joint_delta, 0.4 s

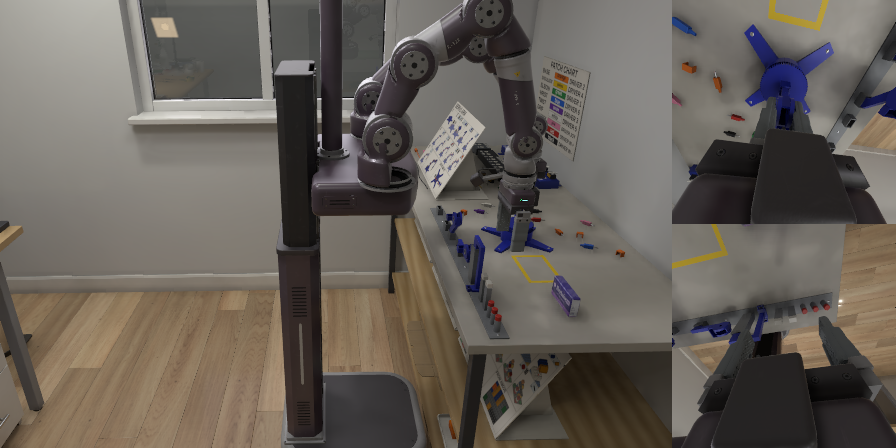R joints 8 17 25 122 0 16 -8, 344 -230 191, 0 0 -100, 0 -100 0, 94. L joints -8 44 22 82 1 32 -82, 500 126 132, 0 -1 -100, -100 0 0, 23. Torso joints 797. Base. Camera -69 -1304 725, 1 91 -42, 100 -2 -1

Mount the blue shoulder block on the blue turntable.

L499514504493500491501477 B500500500
